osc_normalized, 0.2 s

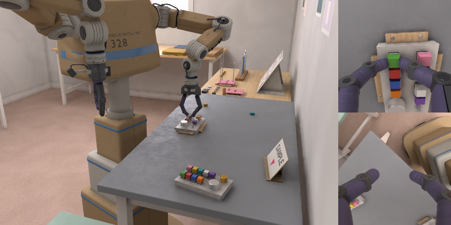R 283 -320 1061, 0 0 -100, -88 47 0, 42, tips 0 -30 146, 0 29 146. L 249 218 881, 0 0 -100, 94 34 0, 11, tips 0 13 145, 0 -15 145. Base. Camera 1040 -880 1378, -60 72 -34, 77 64 -1

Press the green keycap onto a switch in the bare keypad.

[0.000, 0.000, 0.000, 0.000, 0.000, 0.000, 0.34, 0.000, 0.000, 0.000, 0.000, 0.000, 0.000, 0.002, 0.006, 0.044, 0.000, 0.000, 0.000, 0.75, 0.000, 0.026, -0.003, 0.000, -0.028, 0.003, 0.000, 0.000, 0.000]
